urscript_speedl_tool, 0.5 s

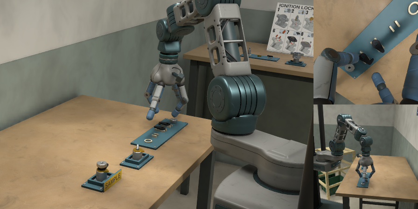R 58 533 1602, 0 100 0, -92 0 40, 44, tips 0 -32 157, 124 0 138, 0 31 158, -124 0 138. Camera 594, 2 31 95, 100 -6 0

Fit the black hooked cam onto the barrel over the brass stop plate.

speedl(in_tool([0.000, -0.001, 0.050, 0.00, 0.00, -0.02]), a=5)
rq_move(188)
set_thumb([0.000, 0.004, 0.002])
set_index([0.000, 0.000, -0.001])
set_middle([0.000, -0.001, 0.002])
set_ring([0.000, 0.000, -0.002])
